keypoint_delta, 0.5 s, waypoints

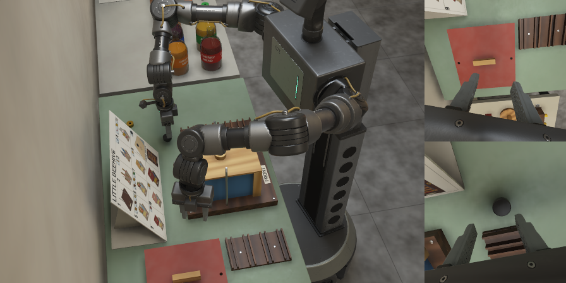R -222 1541 1507, 1 100 0, -18 0 98, 60. L -89 1293 914, 0 100 0, 99 0 -16, 50. Base. Camera 2382, -2 73 68, 100 3 0

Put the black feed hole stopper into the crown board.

R490516512499501500499501500 L501501499
